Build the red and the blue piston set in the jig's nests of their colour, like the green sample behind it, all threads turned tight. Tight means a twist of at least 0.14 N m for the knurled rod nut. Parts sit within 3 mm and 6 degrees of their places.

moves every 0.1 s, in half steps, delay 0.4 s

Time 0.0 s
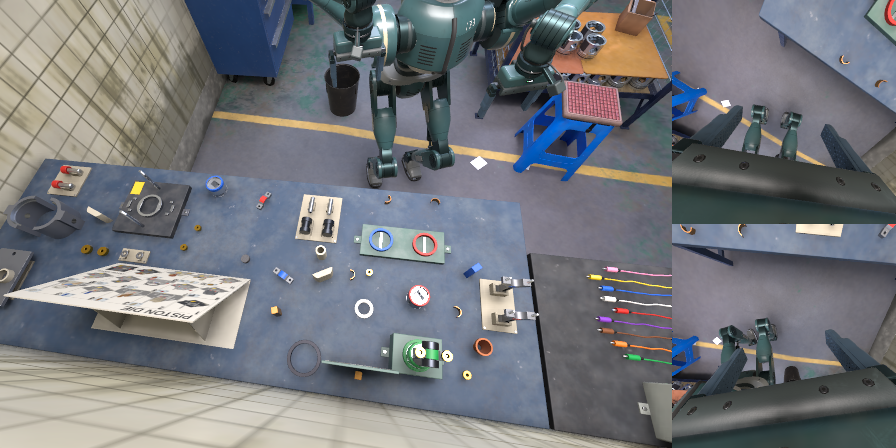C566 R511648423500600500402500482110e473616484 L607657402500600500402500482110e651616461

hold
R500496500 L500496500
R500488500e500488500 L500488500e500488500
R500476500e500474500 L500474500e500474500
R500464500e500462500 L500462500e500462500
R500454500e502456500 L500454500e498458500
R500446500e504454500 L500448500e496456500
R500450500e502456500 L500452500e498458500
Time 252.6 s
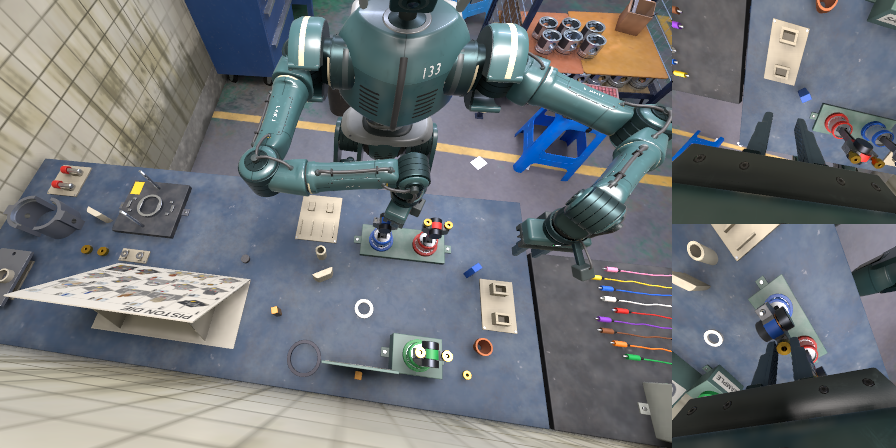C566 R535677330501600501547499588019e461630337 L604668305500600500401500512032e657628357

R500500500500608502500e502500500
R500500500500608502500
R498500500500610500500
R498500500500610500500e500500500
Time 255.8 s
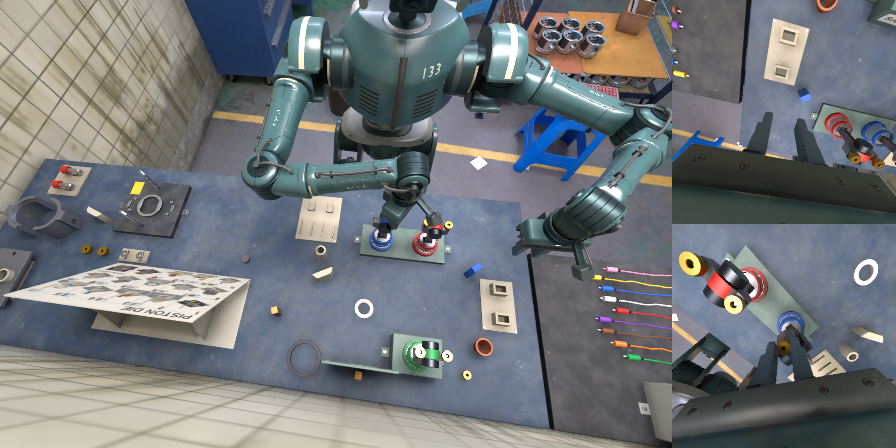C566 R535677330501600500438500421023e461634337 L604668305500600500401500512032e657628357

R500462500500502500500e500464496
R500452500500510500500e500448496 Le498498498
R500452500500518500500e500454498
R500470498
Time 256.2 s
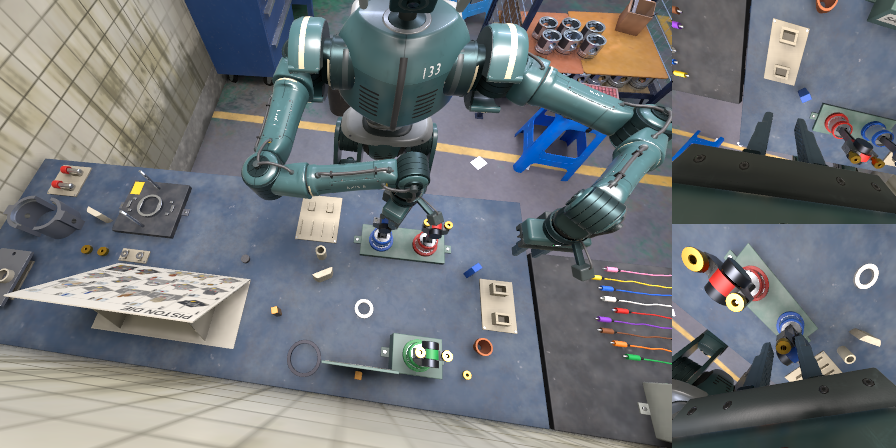C566 R535677330501600500440500420032e461634337 L604668305500600500401500512032e657628357

R500490500
hold
R500500500
hold
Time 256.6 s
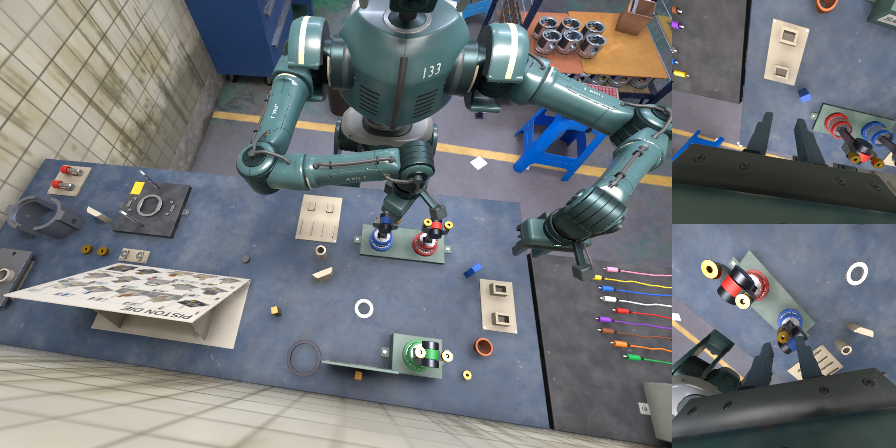C566 R535668330501600499435500424032e461626336 L604668305500600500401500512032e657627357

B499501495
B497502486
R500500500500502500500 B494503476
B492504466
B490505457
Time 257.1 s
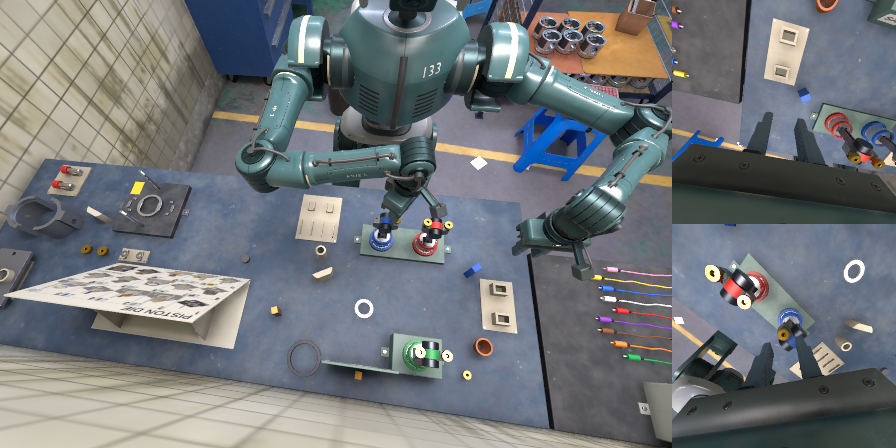C566 R535666330501600500434500425032e461625336 L604668305500600500401500512032e657627357

B488506448
B486508441
B485509434
B484510428
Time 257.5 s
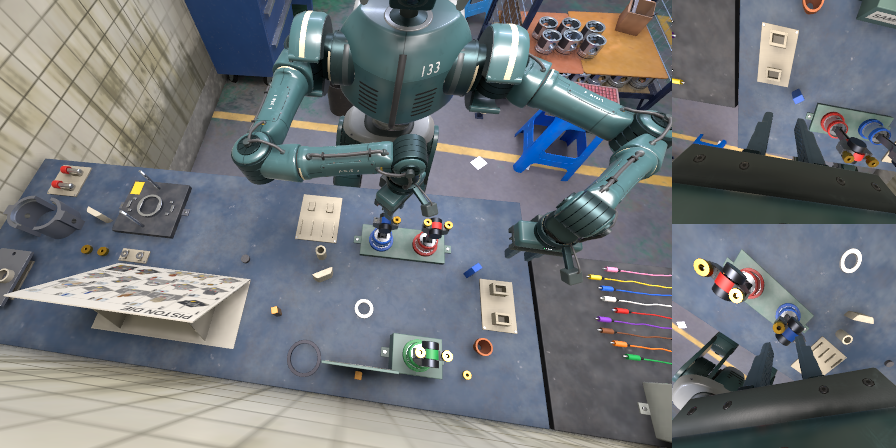C566 R529666332501600500428500431032e456625347 L597668303500600500402500520032e652627348

B483510423
B482510420
B481511418
B481511417
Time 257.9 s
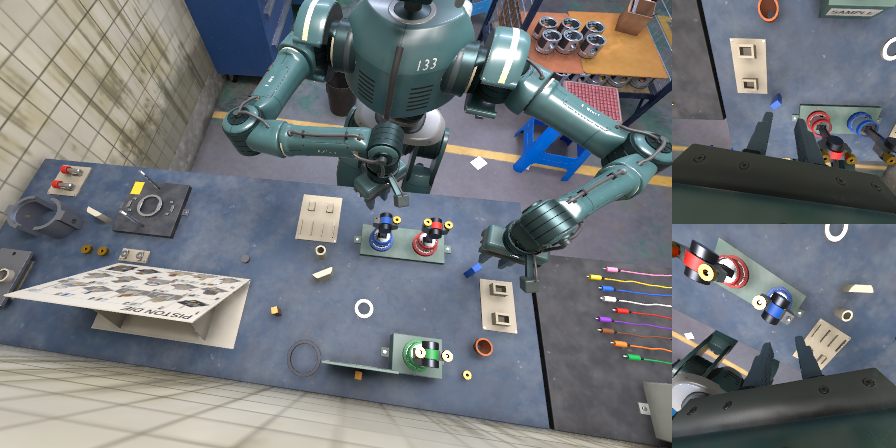C566 R518666340501600499416500445032e448625369 L579668299500600500407500537032e641627333

B481511417
B482511419
B483511422
B483510426
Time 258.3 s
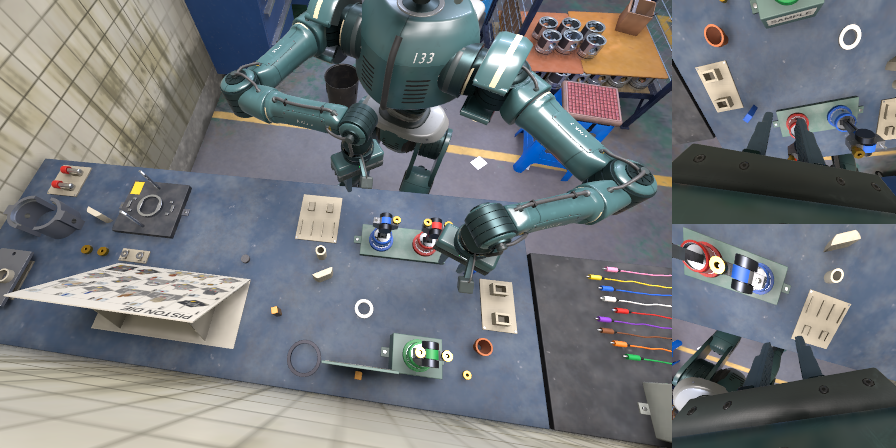C566 R507666352501600499407500463032e445625391 L559668299500600500417500555032e629627322

B484509431
B486508437
B488507445
B489506453
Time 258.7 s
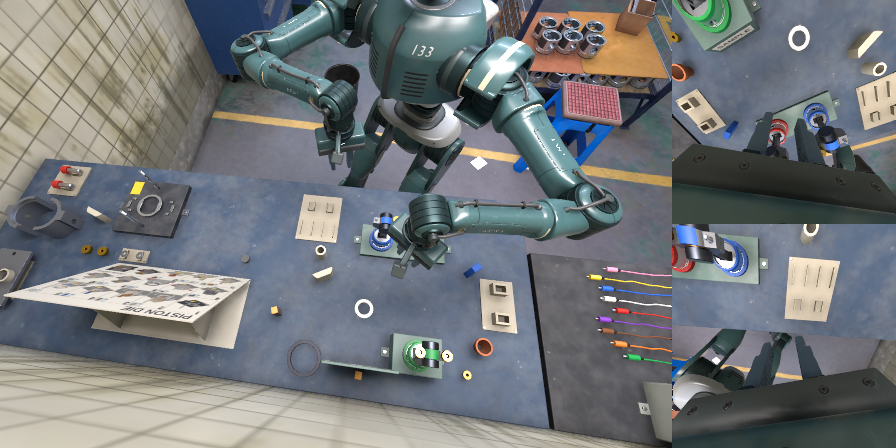C566 R498666368501600499401500486032e447625420 L535668304500600500432500573032e609627309

B491505462
B493503471
B496502481
hold
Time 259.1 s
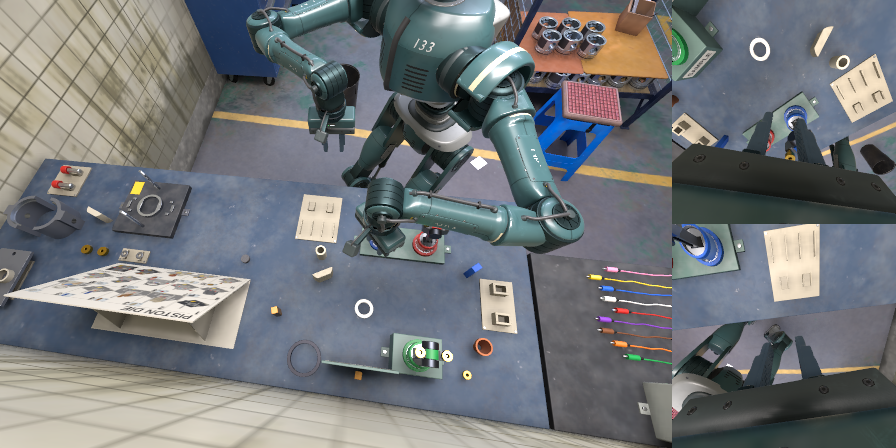C566 R494666381500600499400500505032e453625443 L518668312500600500447500585032e591627303

hold
hold
hold
hold
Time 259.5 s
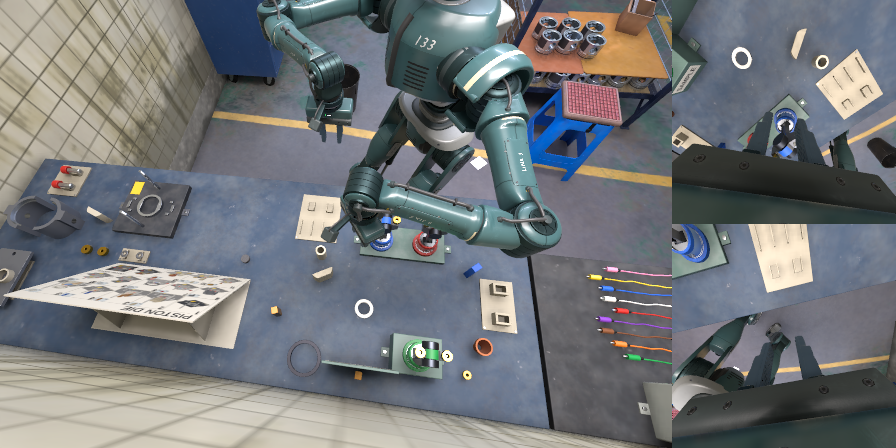C566 R493666388500600499401500515032e458625453 L510668317500600500455500589032e582627301

L505510489
L513524475500500500504
L538536456
L565544443
L585546434
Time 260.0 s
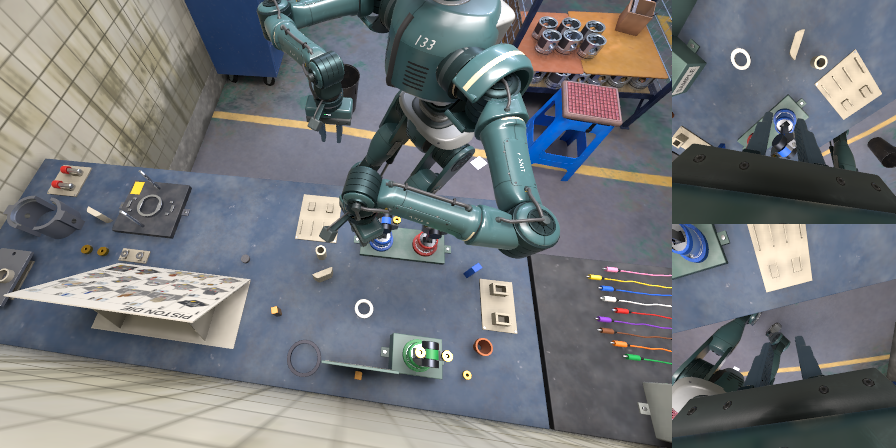C566 R493666388500600499401500514032e458625453 L511668317500600500455500589032e583627301

L596544430
L600540427
L600534427500498500500
L601530426500488500500
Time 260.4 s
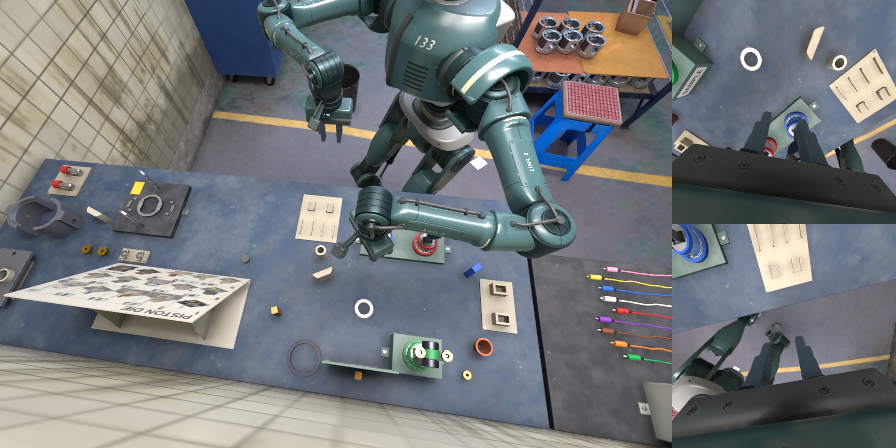C566 R492666388500600499401500514032e458625453 L518675308500600500455500589036e592628302

L601526426500474500500
L602522424498450499500
L603518422498430499500
L599514420500420500500e535494520
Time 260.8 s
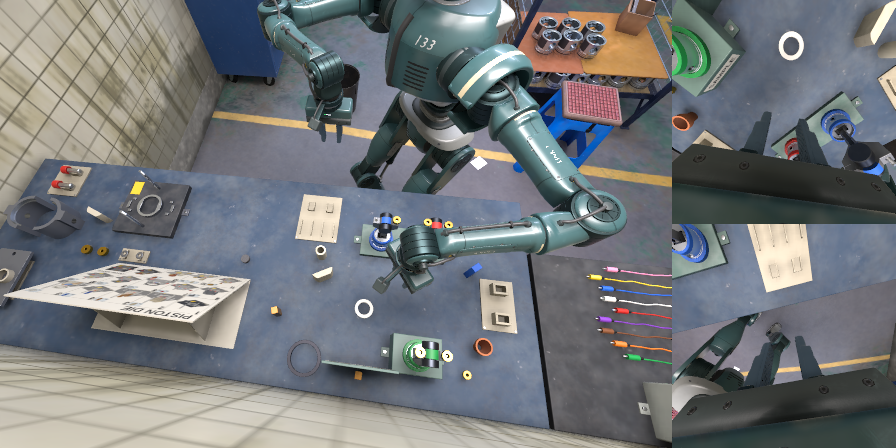C566 R493666388500600499401500514032e458625453 L538684293500600500455500589036e612625307

L598512418500420500500e523498516
L594508413498420499500
L590508411499420497500
L571510408498424499500
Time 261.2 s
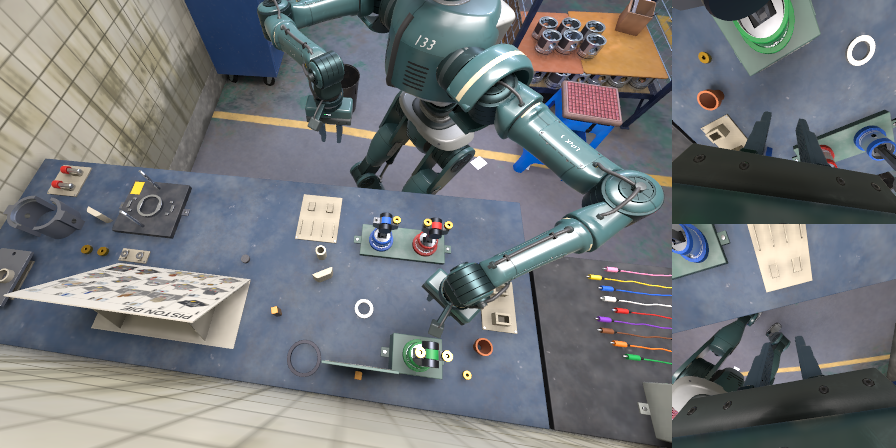C566 R493666388500600499401500514032e458625453 L560688277500600500428500569036e624620314

L551516409498430499500
L509530421498440499500
L470542440498452499500
L453544465498470499500
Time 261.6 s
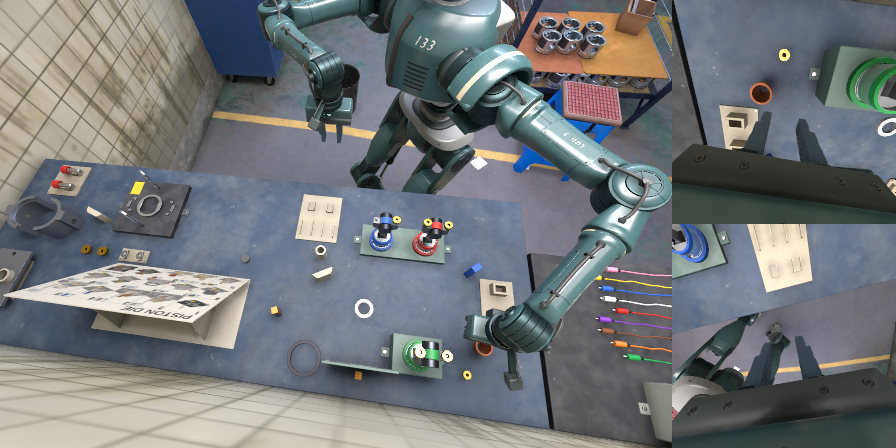C566 R493666388500600499401500514032e458625453 L580691259500600501402500517036e626620315

L455534482498488499500
L472518493498496499500
hold
hold
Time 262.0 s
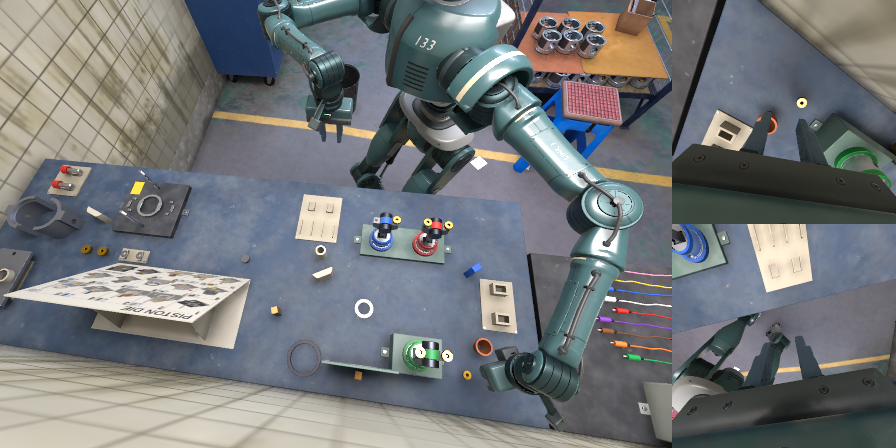C566 R493666388500600499401500514032e458625453 L584696242500600501404500472036e615625308

L499500502
hold
L500504500e504512502
L498518499
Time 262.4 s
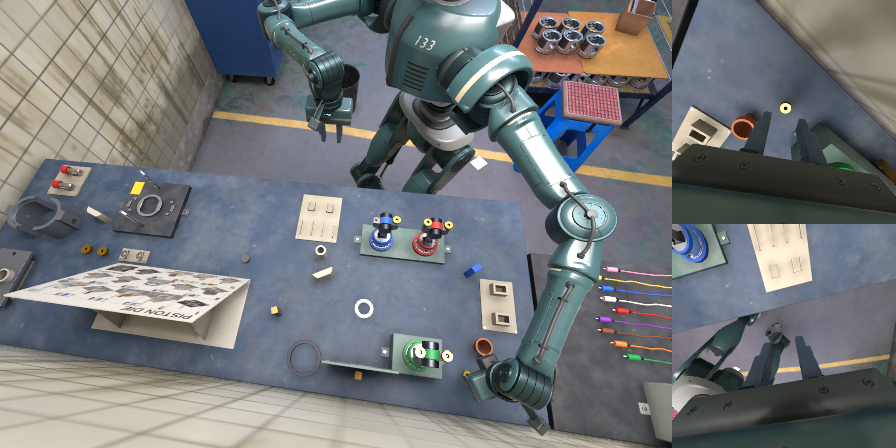C566 R493666388500600499401500514032e458625453 L578701240500600500406500466036e609628306

L496534500
L496548500
L497556501
L498552499
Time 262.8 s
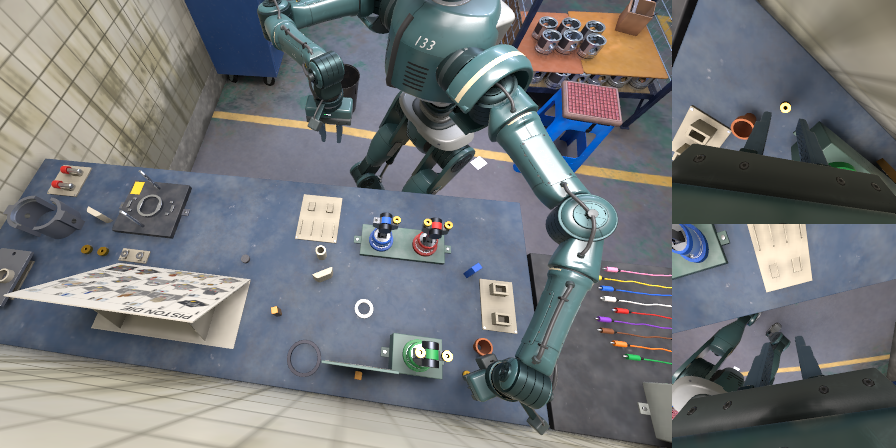C566 R493666388500600499401500514032e458626453 L578701240500600500406500466036e609629306

L500542500
L500524500
hold
hold
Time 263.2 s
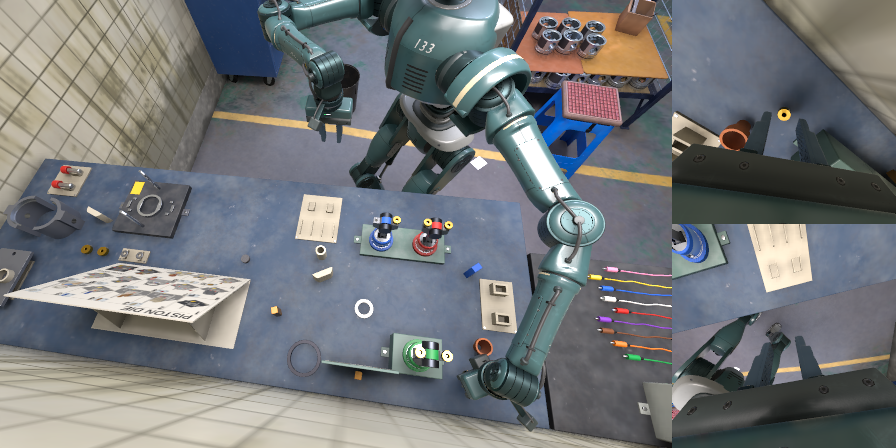C566 R493666388500600499401500514032e458626453 L577712240500600500406500466036e605634305

hold
L500498500
L499498502500502500480
L499498502
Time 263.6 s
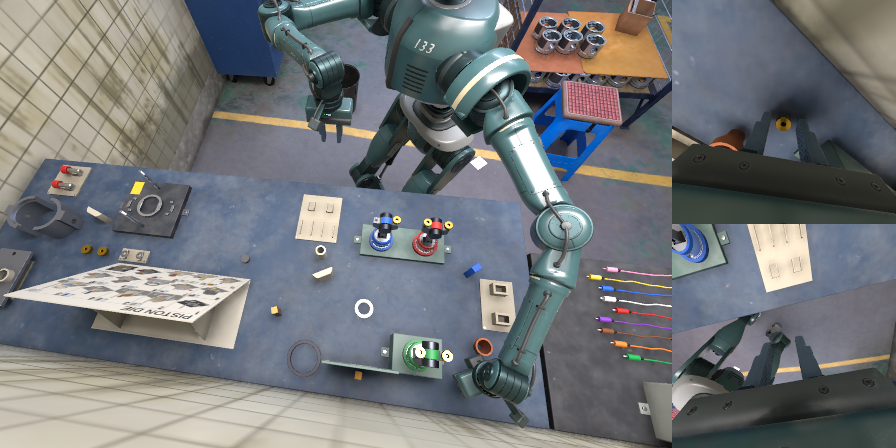C566 R493666388500600499401500514032e458626453 L577716240500600500406500466036e604635305

L500498500500500500500
hold
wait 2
L500500500500500500494
hold
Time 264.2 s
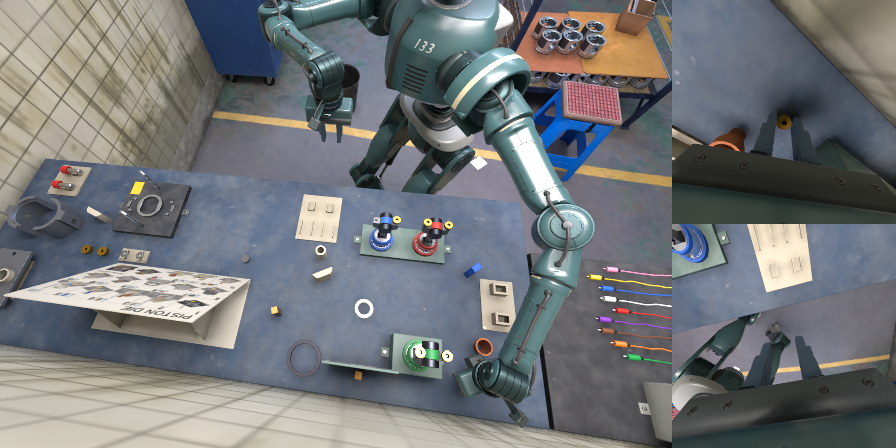C566 R493666388500600499401500514032e458626453 L577716240500600500406500467021e604635305

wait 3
L499480506
L500460513
L499440533500496500500
L497432555500494500500
L489430580500490500500
L478436601502486501500
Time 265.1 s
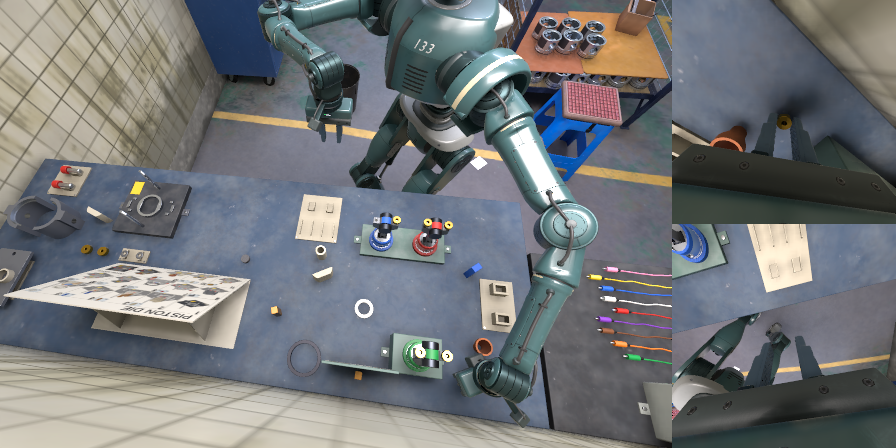C566 R493666388500600499401500514032e458626453 L577713241500600500406500467020e605634305

L463452613502484501500
L450468616502484501500e539486524
L437484616502484501500
L424490609502484501500
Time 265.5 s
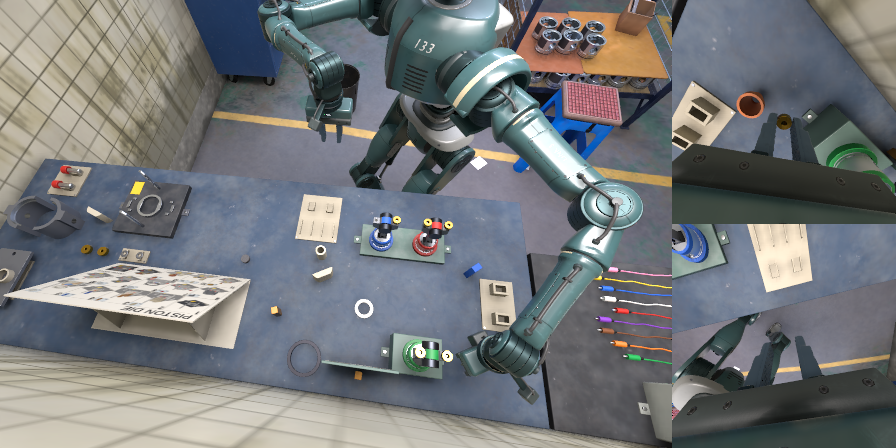C566 R493666388500600499401500514032e458626453 L575699254500600499408500462020e618625310

L414486602500484500500
L406476591500484500500
L403458581502484501500
L405444573502484501500
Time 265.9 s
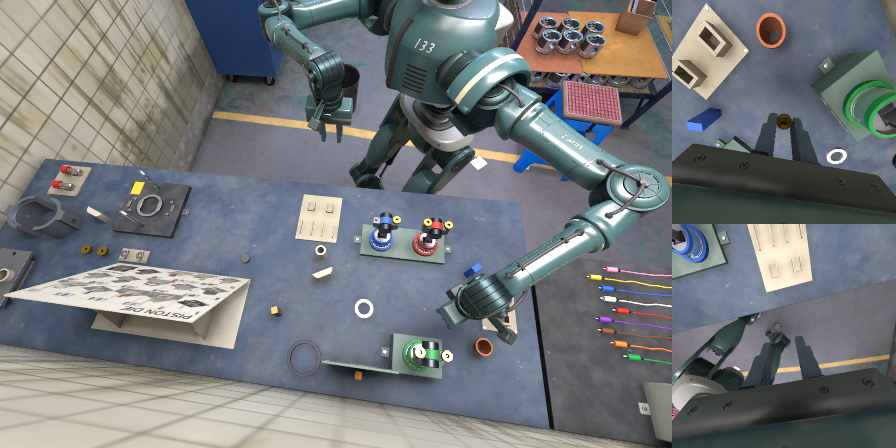C566 R493666388500600499401500514032e458626453 L564693278500600499413500451020e627621316

L408430566500486500500
L414422564500488500500
L421420572500492500500
L431430584
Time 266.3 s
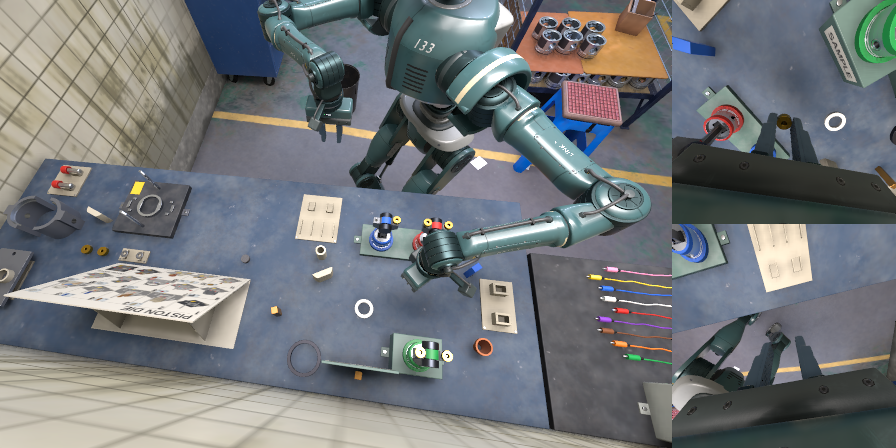C566 R493666388500600499401500514032e458626453 L542684298500600500420500441020e617625309

L447460596
L463490603
L481512587
L492520561
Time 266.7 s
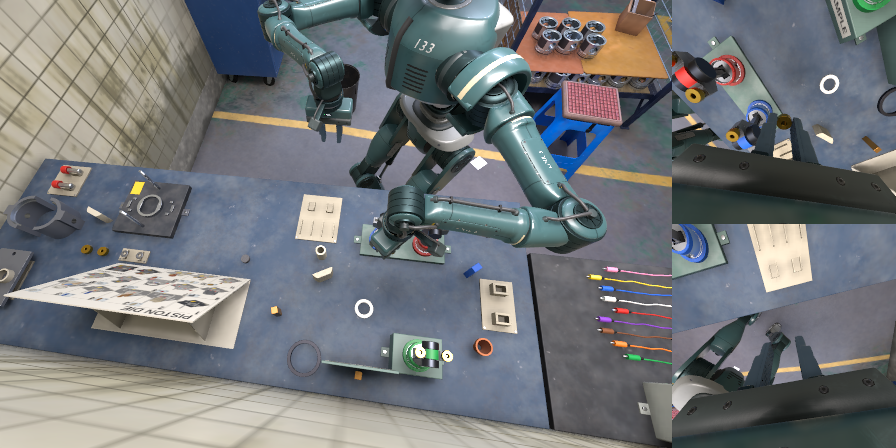C566 R493666388500600499401500514032e458626453 L527670311500600499423500436020e603628304

L497516532
Le501494498
hold
hold
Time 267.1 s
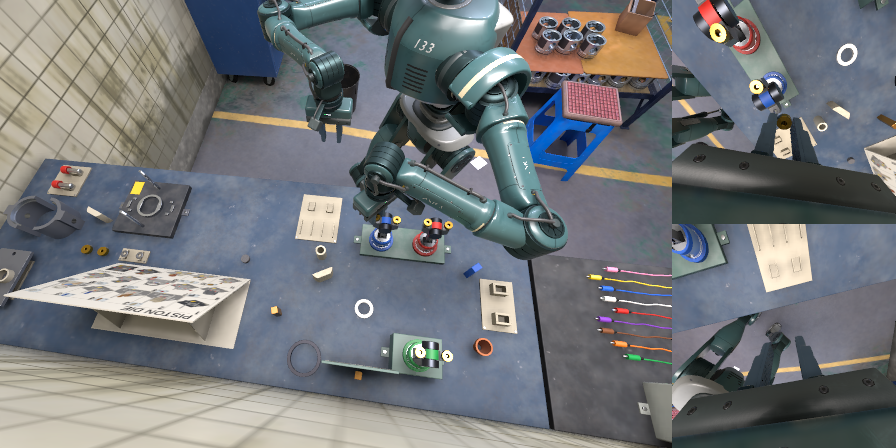C566 R493666388500600499401500514032e458626453 L521668330500600499423500436020e588631302

hold
hold
L503504499
L504508500
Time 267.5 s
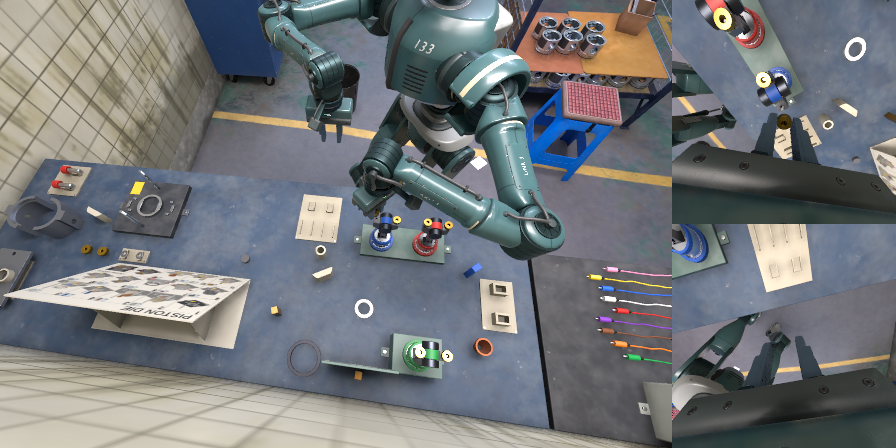C566 R493666388500600499401500514032e458626453 L521670333500600500423500436020e587631302

L507510499501500503500
L507510499
L504512500
L503512499
L501512498
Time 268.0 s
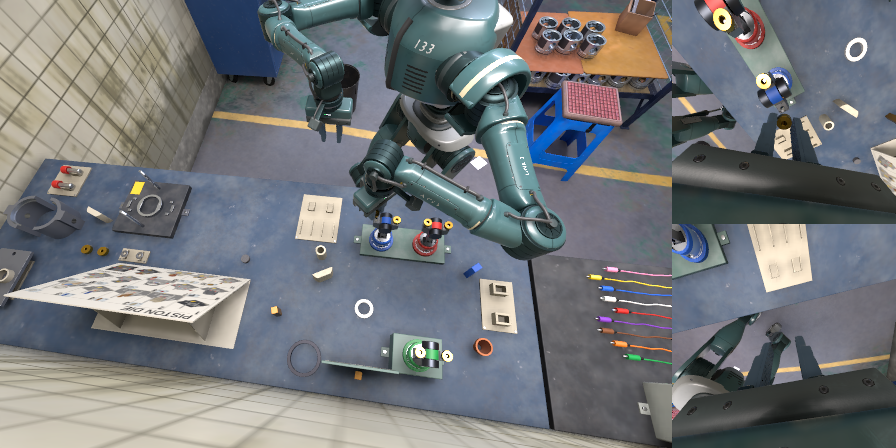C566 R493666388500600499401500514032e458626453 L521671333500600500423500436020e588631302

L503512499
L502512501
L500512500
L500512500
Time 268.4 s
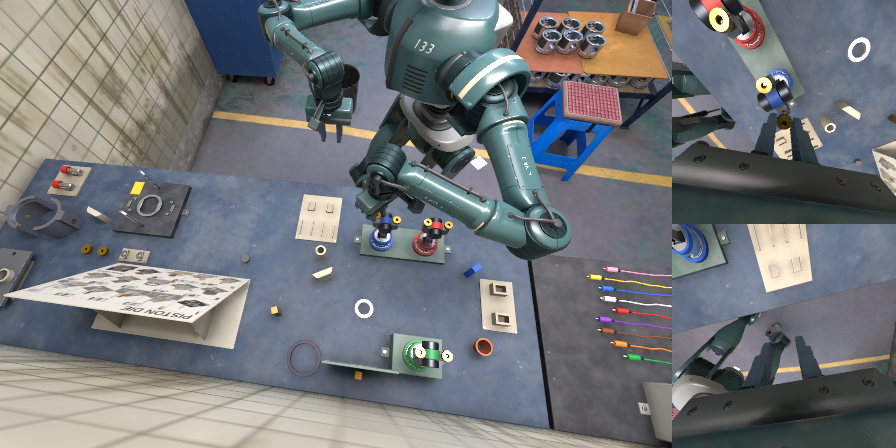C566 R493666388500600499401500514032e458626453 L522674333499600500423500436020e590631302

L500512500
L500500500
hold
hold
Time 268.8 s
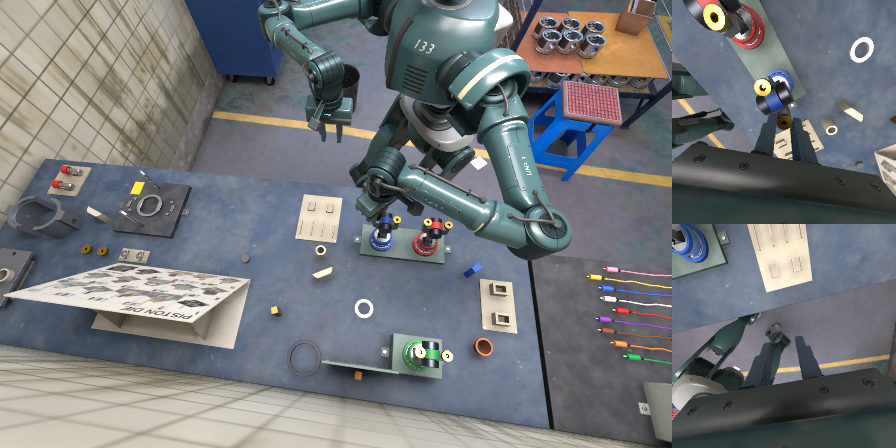C566 R493666388500600499401500514032e458626453 L522676333499600500423499436020e591632302

hold
hold
hold
L500498500500546500500
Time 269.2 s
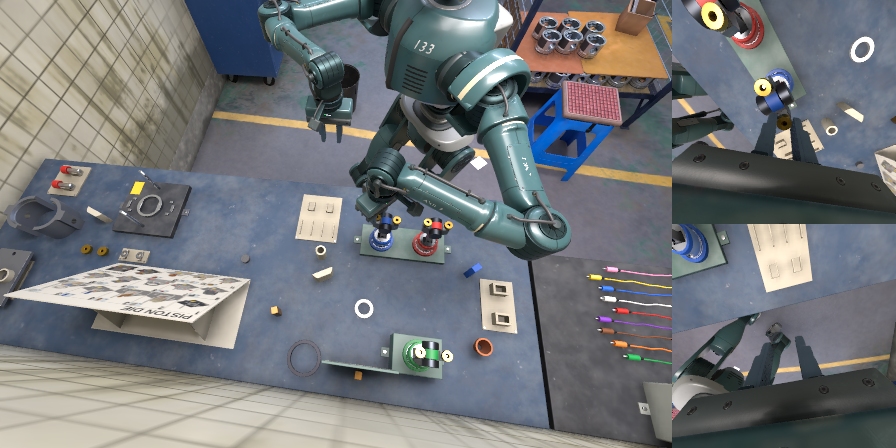C566 R493666388500600499401500514032e458626453 L522676333499600500423500436020e590632302

L500498500500594500500
L500498500500616500500
L500498500500618500500
L500498500500620500500
L500498500500620500500
L500498500500618500500e500494500
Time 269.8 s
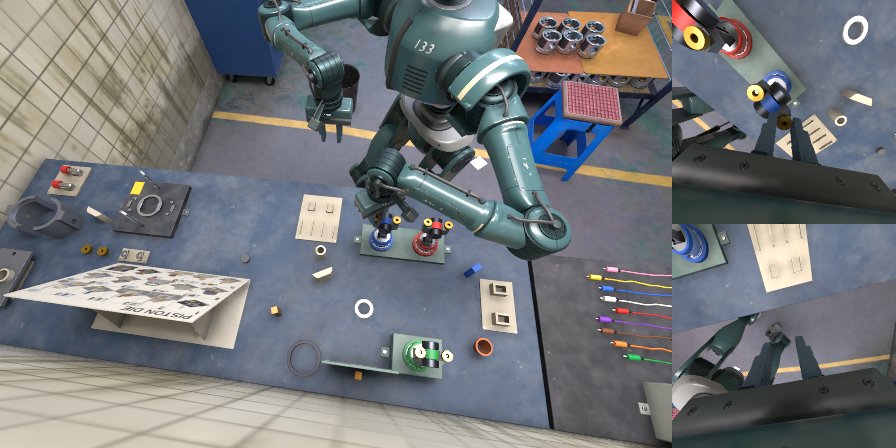C566 R493666388500600499401500514032e458626453 L522676333499600500407499464020e590632302

L500498500500618500500
L500498500500618500500
L500498500500618500500
L500498500500618500500
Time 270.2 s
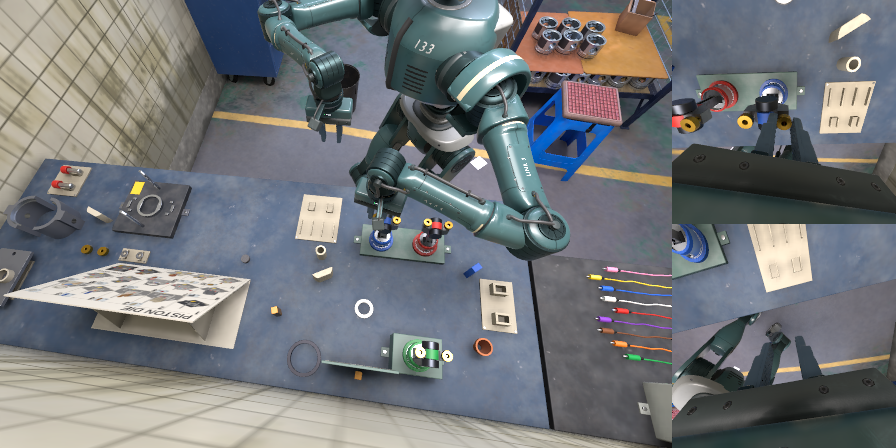C566 R493666388500600499401500514032e458626453 L522676333499600500412499547020e591633302

L500498500500618500500
L500498500500620500500
L500498500500620500500
L500498500500618500500e498492499
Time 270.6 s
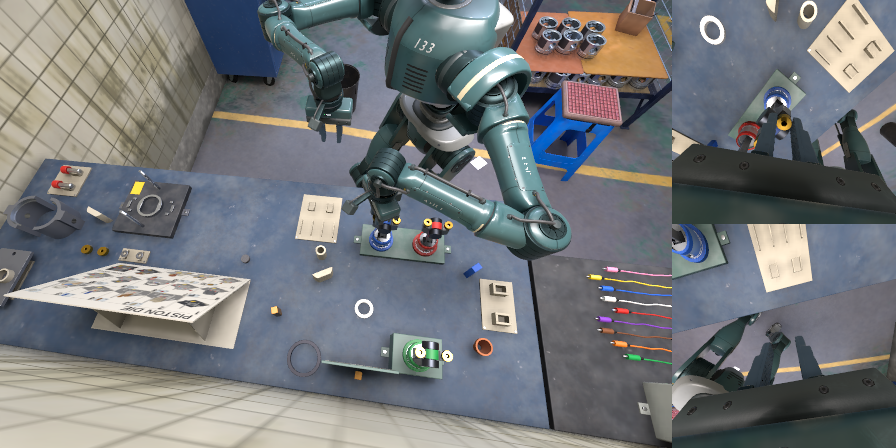C566 R493666388500600499401500514032e458626453 L522676333499600500477499597020e591633302

L500500500500618500500
L500500500500618500500
L500500500500618500500
L500500500500620500500
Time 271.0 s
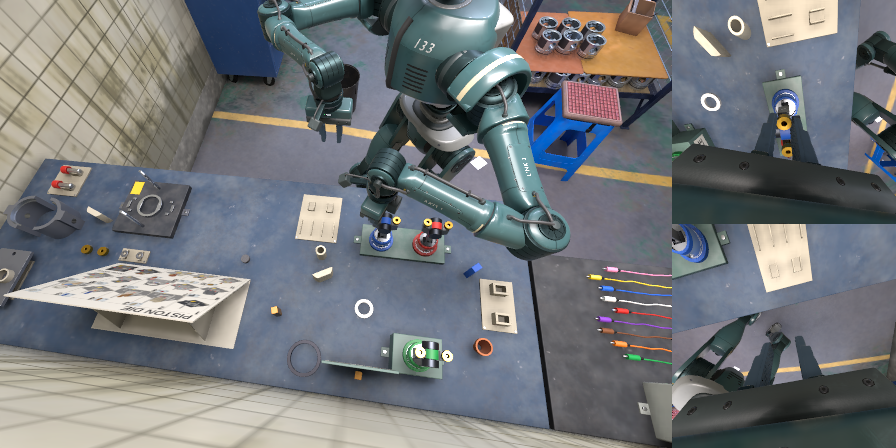C566 R493666388500600499401500514032e458626453 L522676333499600500559500581020e591633302

L500500500500620500500
L502500501500618500500
L502500501500618500500
L502500501500618500500e502498501
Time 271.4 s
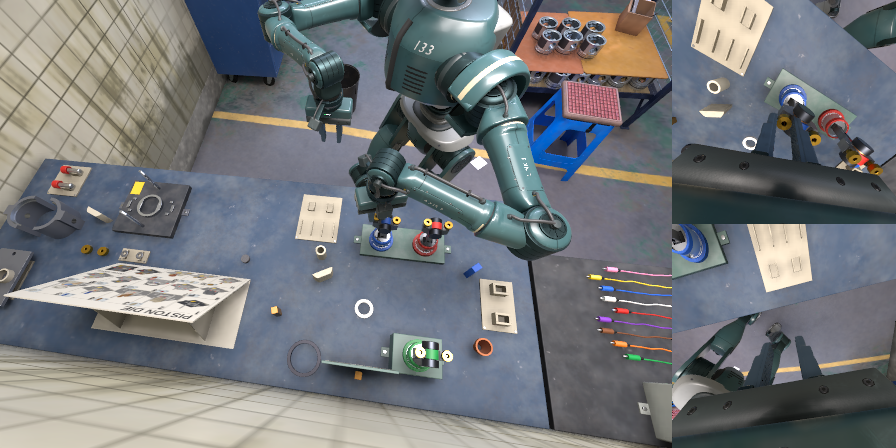C566 R493666388500600499401500514032e458626453 L522676333499600500600501509020e591632302

L500500500499618497500
L500500500498618499500
L500500500500612500500
L501500498500572500500
